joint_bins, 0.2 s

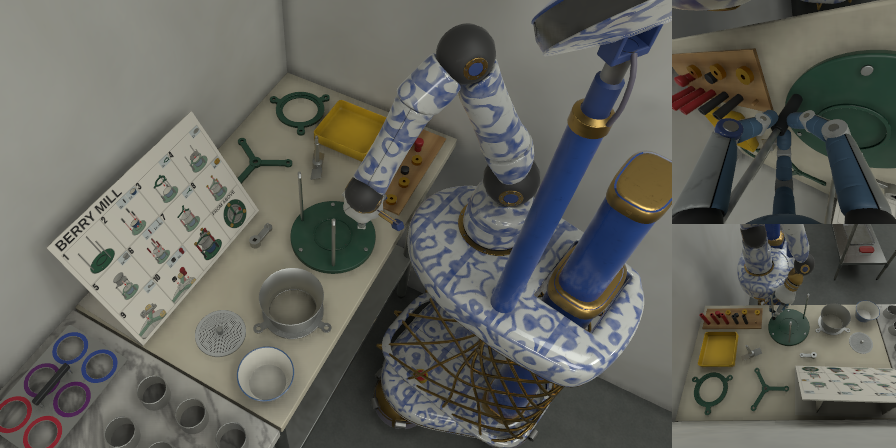R joints -31 20 24 137 -52 50 32, 322 144 70, 30 -41 -86, 45 86 -25, 14, tips 0 -17 148, 11 6 145, -13 8 147. Torso joints 556. Base. Camera -193 838 1222, 38 -44 -82, -75 -66 1

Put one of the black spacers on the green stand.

128 129 128 128 127 128 129 22 128 122 130 132 133 130 124 131 130 128 128 128 128
